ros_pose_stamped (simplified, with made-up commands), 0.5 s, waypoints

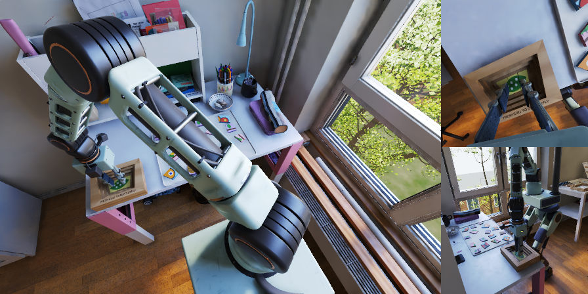R 433 361 48, 1 0 -100, -16 -99 0, 32. Base. Head -22 55. Camera -13 108 728, 53 -21 -82, -37 -93 0
pose: {position: {x: 0.4330, y: 0.3606, z: 0.0484}, orientation: {x: -0.997, y: 0.080, z: -0.005, w: 0.000}}
gripper: {position: 0.0315}
base: {forward: 0.0000, left: 0.0000, turn_left: 0.000}
head: {pan: -0.383, tilt: 0.960}

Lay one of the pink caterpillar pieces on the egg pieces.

pose: {position: {x: 0.4502, y: 0.3036, z: 0.0797}, orientation: {x: -0.992, y: 0.124, z: -0.002, w: 0.002}}
gripper: {position: 0.0465}
base: {forward: -0.0001, left: 0.0002, turn_left: 0.000}
